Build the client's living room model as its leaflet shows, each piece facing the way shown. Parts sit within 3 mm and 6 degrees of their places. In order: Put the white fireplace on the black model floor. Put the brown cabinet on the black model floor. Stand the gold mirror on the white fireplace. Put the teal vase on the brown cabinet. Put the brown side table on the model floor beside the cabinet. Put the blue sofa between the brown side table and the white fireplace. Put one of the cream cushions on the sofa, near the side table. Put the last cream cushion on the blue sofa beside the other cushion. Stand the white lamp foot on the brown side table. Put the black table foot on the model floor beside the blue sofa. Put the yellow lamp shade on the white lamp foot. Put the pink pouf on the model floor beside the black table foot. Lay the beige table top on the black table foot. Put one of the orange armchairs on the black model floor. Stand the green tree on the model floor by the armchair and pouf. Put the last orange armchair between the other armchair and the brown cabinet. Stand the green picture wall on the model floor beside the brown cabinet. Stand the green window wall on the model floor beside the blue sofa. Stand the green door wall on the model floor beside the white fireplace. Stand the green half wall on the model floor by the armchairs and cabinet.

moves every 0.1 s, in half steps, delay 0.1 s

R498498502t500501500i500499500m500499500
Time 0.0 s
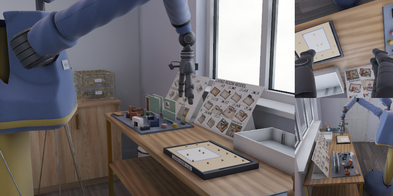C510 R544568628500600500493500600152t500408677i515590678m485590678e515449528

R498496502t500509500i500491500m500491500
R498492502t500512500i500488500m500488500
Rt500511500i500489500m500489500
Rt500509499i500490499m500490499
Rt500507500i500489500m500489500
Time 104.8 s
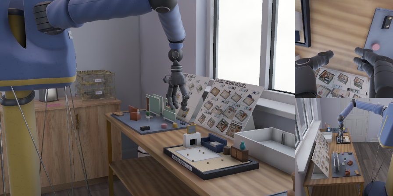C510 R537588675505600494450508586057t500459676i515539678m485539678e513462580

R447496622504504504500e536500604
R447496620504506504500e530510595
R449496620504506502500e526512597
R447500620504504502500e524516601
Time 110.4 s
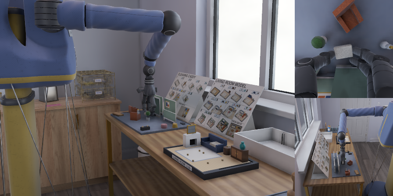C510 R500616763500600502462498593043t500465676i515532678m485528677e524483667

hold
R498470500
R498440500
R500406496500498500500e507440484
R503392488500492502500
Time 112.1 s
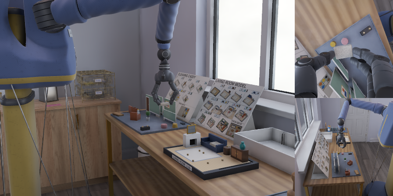C510 R523589707501600493401502514043t500465676i515532678m485528677e523448621

R541498396494442496500
R541496394494440496500e475480419
R543496394494440496500e472478415
R541496394496442494500e464482402
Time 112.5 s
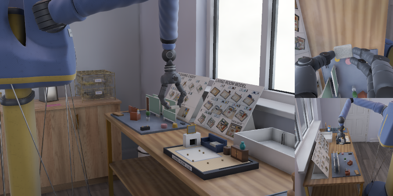C510 R532589683507599491405504470043t500465676i515532678m485528677e518443603

R541498394498442494500e458490396
R541498394498442496500e453496392
R543496394498442494500e447498390
R541496394498442494500e441502389
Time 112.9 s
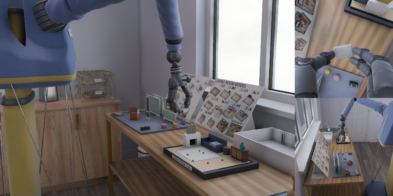C510 R542589660514599494427506432043t500465676i515532678m485528677e510440581

R543496394498442494500e437506391
R541498392500440494500e431512393
R541496392500440494500e426516395
R541496396500444494500e428522405
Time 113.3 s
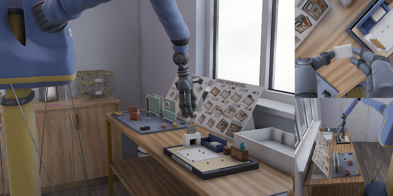C510 R551589637519598501462508408043t500465676i515532678m485528677e496440558

R536498411502452494500e436538417
R529498427502458496500e441558423
R523500441500466496500t500505499i500492498m500499500e449566434
R520508447500470496500e458566448
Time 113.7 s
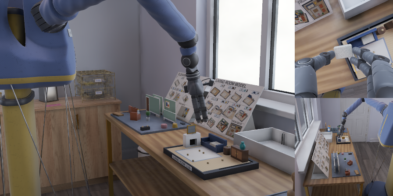C510 R560589617521597510499510401043t500465676i515532678m485528677e481447540

R518520455502474498500e470562463
R516530461502480498500e481558475
R509542476500488498500e491552486
R500550492500494498500e498550494
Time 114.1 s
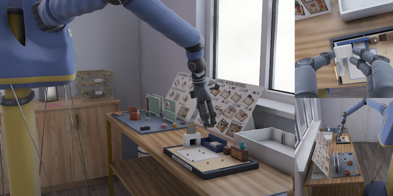C510 R564594607520597514518511402042t500465676i515532678m485527677e474459531

R498552500e502550498
R498542500
R498526500e502532500
hold
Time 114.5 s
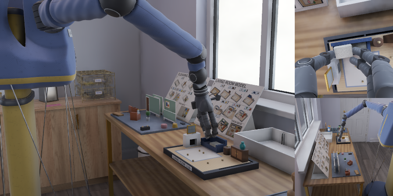C510 R564605605519597515521511403042t500465676i515532678m485527677e475468531

hold
hold
hold
hold
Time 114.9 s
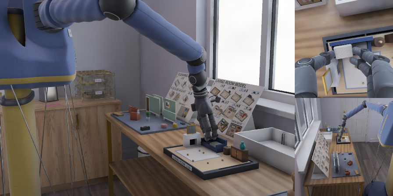C510 R564606605520597515521511403042t500465676i515532678m485527677e474470530

R498496504
hold
hold
hold
R494500504500500496500
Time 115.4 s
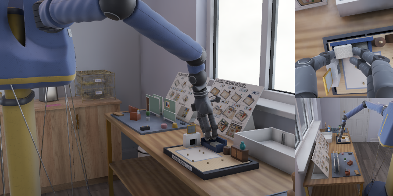C510 R564606605520597515521511403042t500465676i515532678m485527677e474470530

R492506506500502494500
R492510504
R496512502
R498510500
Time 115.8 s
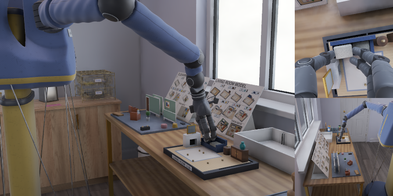C510 R563608606522596515520510403042t500465676i515532678m485527677e474471530

R498508500
R498506502
hold
R498504502
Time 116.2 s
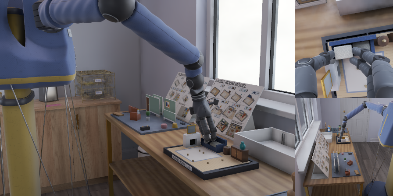C510 R564609606523596514520510403042t500464676i515531677m485527677e474472530

hold
R498502502
R498496502
R498488502
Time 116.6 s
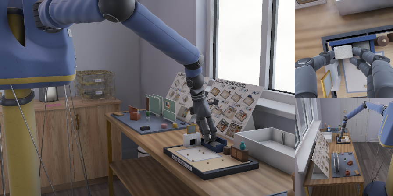C510 R564609606523596514520510403042t500464676i515531677m485527677e474472530

R498482502
R496478502
R496482502
hold
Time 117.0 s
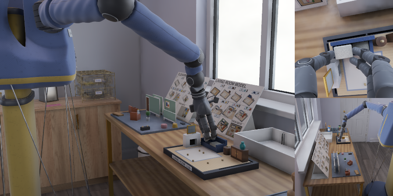C510 R564607606523596515520510403042t500464676i515531678m485527677e473471529

hold
hold
hold
R496500500502500492500
R496504500507500484500
